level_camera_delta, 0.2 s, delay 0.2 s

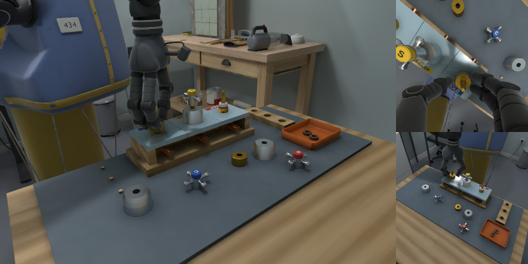R -102 228 570, 0 100 0, -32 0 -95, 37, tips 0 -31 177, 15 28 178, -15 29 178. Camera 1165, -1 43 90, 100 3 0

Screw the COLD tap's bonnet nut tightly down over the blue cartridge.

R498502500500409500500t500501500i500500500m500500500
